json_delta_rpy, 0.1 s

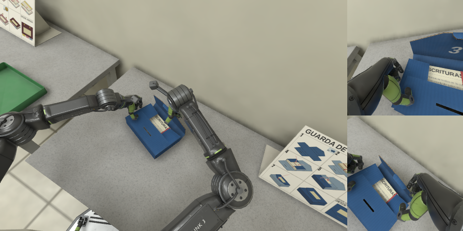R 540 -259 132, -21 17 -96, 88 -39 -26, 28, tips 16 17 106, 16 76 107, 6 44 74, -10 40 66, -21 39 60. L 600 -108 38, -11 -39 -91, -99 10 8, 28, tips 18 -17 107, 16 -77 107, 6 -44 75, -10 -40 66, -21 -39 60. Base. Camera 144 -224 751, 55 -6 -83, 11 -98 14

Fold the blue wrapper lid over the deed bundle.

{"right": {"position": {"x": -11.2, "y": 12.6, "z": -3.1}, "rotation": {"roll": 1.4, "pitch": -2.7, "yaw": -1.5}}}
